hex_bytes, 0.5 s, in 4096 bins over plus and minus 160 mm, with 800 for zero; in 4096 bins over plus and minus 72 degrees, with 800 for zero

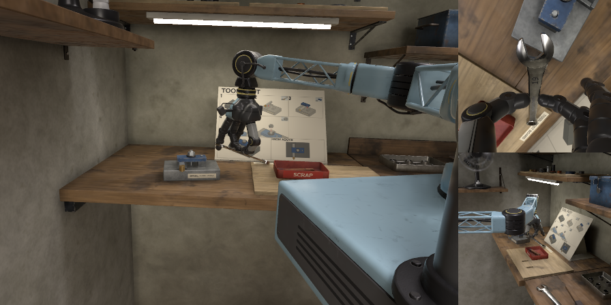R 49 254 1054, -4 100 3, -53 -4 85, 12, tips 0 -20 158, 30 95 176, 0 16 161, -30 103 173. Base. Camera 326, 1 24 97, 100 -4 0

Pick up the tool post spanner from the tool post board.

8497EA9187FD852806FFF800800800800800800800800800800800800800800800
